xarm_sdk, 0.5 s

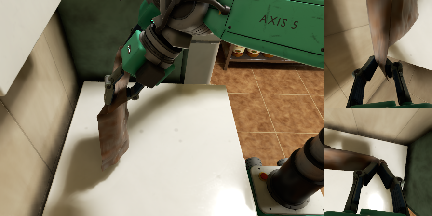R 704 -2 1157, 57 0 -82, 0 -100 0, 4. L 716 155 1158, 60 10 -79, -78 -14 -61, 3. Base. Camera 632 463 1491, -2 -65 -76, -100 -1 3
right.set_servo_cartesian([704.5, -2.4, 1157.2, -179.9, -35.0, 0.1])
right.set_gripper_position(29)
left.set_servo_cartesian([716.4, 155.0, 1157.6, -142.2, -0.4, -79.8])
left.set_gripper_position(19)
base.move(0.0, 0.0, 0.0)

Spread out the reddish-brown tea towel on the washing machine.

right.set_servo_cartesian([690.5, -5.0, 1133.0, -180.2, -34.4, 0.2])
right.set_gripper_position(41)
left.set_servo_cartesian([702.0, 154.2, 1132.9, -142.1, -0.3, -79.8])
left.set_gripper_position(0)
base.move(0.0, 0.1, 0.0)
